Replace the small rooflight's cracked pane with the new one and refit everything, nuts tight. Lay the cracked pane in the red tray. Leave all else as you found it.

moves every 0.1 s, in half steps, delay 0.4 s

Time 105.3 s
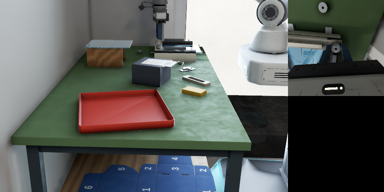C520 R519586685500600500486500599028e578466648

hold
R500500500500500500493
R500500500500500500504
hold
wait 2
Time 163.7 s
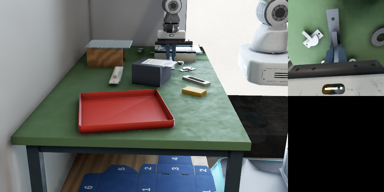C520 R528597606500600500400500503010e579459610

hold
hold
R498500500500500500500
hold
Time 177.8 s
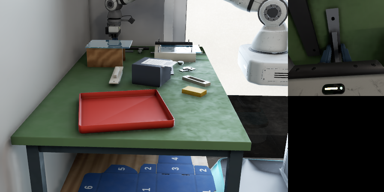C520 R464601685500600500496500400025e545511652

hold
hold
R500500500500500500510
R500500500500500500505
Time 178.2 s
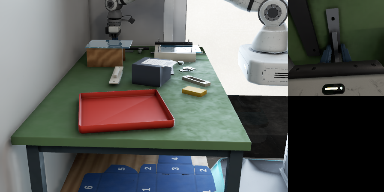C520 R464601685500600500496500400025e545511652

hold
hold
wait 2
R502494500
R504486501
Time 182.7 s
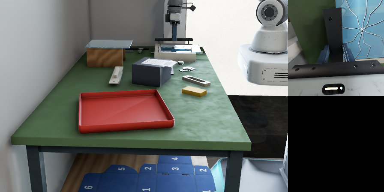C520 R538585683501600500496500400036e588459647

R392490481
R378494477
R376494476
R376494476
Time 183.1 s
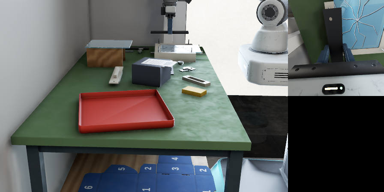C520 R530577682501600500496500400036e589458644

R376496476
R376498476
R378500479
R384504480
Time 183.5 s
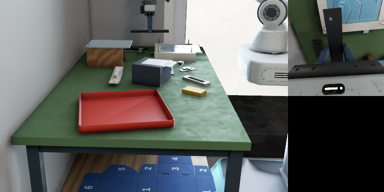C520 R504576677501600500496500400036e576466643

R396512480
R425526486
R454540493
R480550498
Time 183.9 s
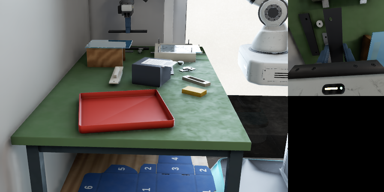C520 R478575672501600500496500400036e560480643

R494558499
R502562500
R502562500
R502560500
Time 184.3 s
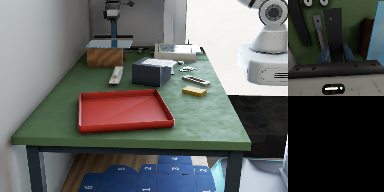C520 R464582670501600500496500400036e549495642

R502554500
R502540500
R500526500
hold
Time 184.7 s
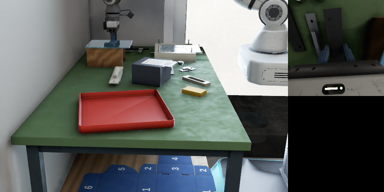C520 R464595670501600500496500400036e546501643

R500510500
hold
hold
R500500500
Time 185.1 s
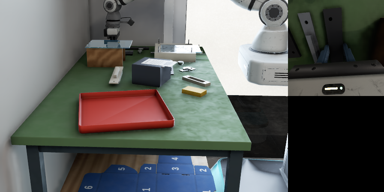C520 R464601670500600500496500400036e544505644

hold
hold
hold
R500502500500500500515
hold
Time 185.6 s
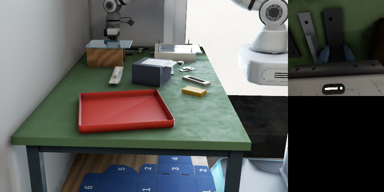C520 R464601670501600500496500400036e544505644

hold
hold
hold
hold
hold
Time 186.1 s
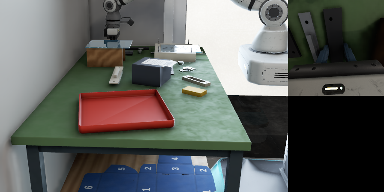C520 R464601670500600500496500400039e544505644

hold
R501496496
R501486496
R500462500
R500440502
R500426500
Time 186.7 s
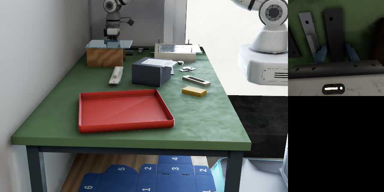C520 R464601670500600500496500400051e544505644

R500422500
R500424500
R500432500
R500450500
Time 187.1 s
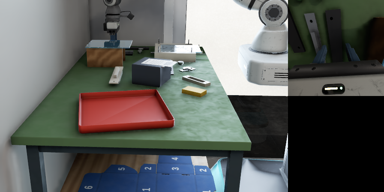C520 R464593670500600500496500400051e546501643

R500468500
R502486500
hold
hold
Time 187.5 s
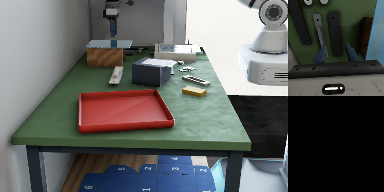C520 R464578670500600500496500400051e549495642

R500500500
hold
B494500500
B483500500
B471500501
B461500501
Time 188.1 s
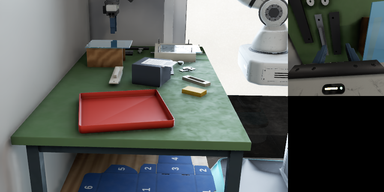C520 R464575670500600500496500400051e549494642

B453500501
B446500502
B442500502
B440500503
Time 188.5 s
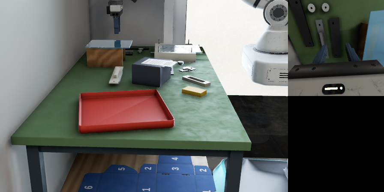C520 R469575669501600500496500400051e556494641

B442500503
B446499503
B453499504
B461499503
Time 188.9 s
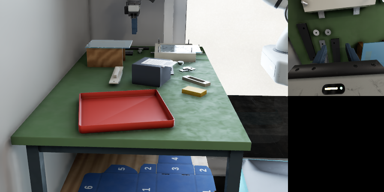C520 R493575667500600500496500400051e578494639

B472500502
B485500502
hold
hold
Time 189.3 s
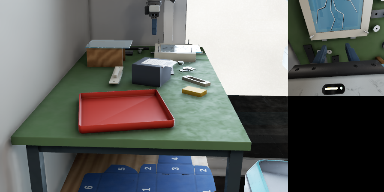C520 R515575664500600500496500400051e600494636

hold
hold
hold
hold
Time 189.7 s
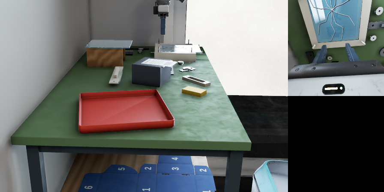C520 R522575663500600500496500400051e608494636

R510496500500510500500 B500500500
R523494498500524500471
R547492497500550500500
R570494495502574502500
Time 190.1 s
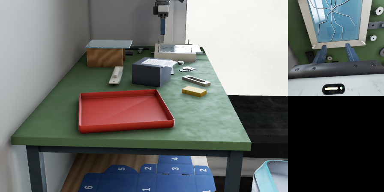C520 R522575663500600500496500400051e608494636

R587494494502590502500
R591496495501594504500
R580498497501588515500
R567498499503576527500
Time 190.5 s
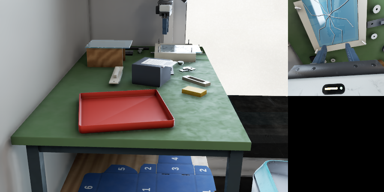C520 R527574663500600500478500403047e611488635

R555496498505564540500
R545498500505554548500
R540498502504548552500
R538502501502546553500
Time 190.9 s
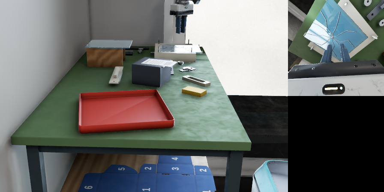C520 R545574662495600502423497436022e625472633

R538510501500544555500
R536520501497542557500
R538528503493538558500
R540532502490536561500
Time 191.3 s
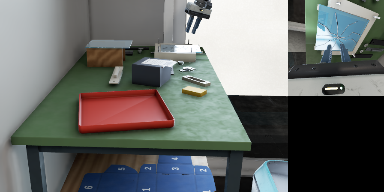C520 R555573662465593513409470472022e641459628

R536532501488528561500
R531530500493516560500
R518526499497498557500
R507524497504482554500
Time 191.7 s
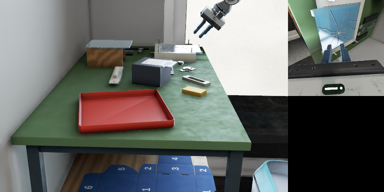C520 R562576662440576525421439497022e646456628

R497522493508468552500
R494522491509464551500
R495522493506468544500
R499524496505474536500
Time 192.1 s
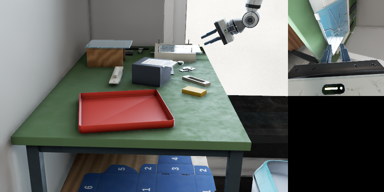C520 R570584662415543531458410512022e633467637

R501520496504484521500
R500516498502492511500
R498508498
hold
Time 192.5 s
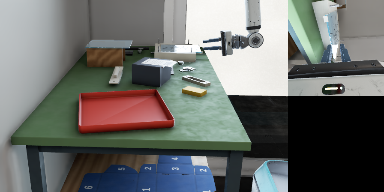C520 R570588660402514514487401503022e621490658

hold
hold
R496500501
R487500502498500498500
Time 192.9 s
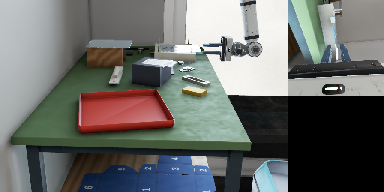C520 R570592659400500504500400500022e619501665

R479498502
R473498501
R471500501
R471500501
R477500502
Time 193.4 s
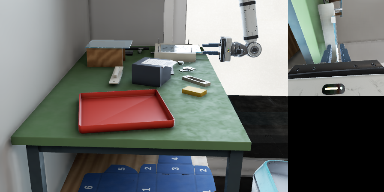C520 R568592660400500504500400500022e619500664

R485500501
hold
hold
R500500498500500500478
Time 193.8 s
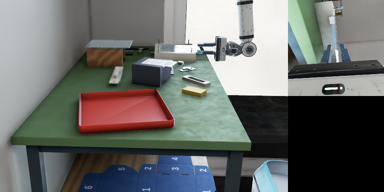C520 R563592660400501504499400500022e617499661

hold
R500500500
hold
hold
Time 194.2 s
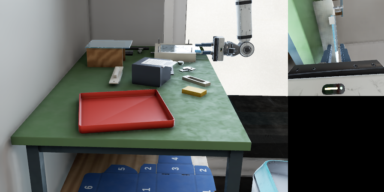C520 R561592660400501504499400500022e617499660

hold
hold
hold
R502494500
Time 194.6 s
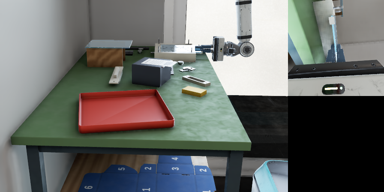C520 R561592660400500504500400500003e616499660

R500486500
R500474500
R500462500
R500458500
R500458500501500504500
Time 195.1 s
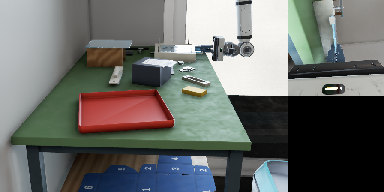C520 R561592660400500504500400500003e617499660

R500468500
R500478500
hold
hold
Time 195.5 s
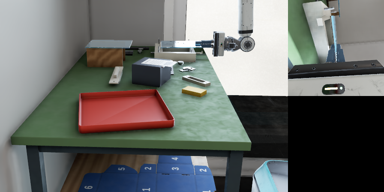C520 R561585660400502504498400501003e620492658

R500498500
hold
hold
hold
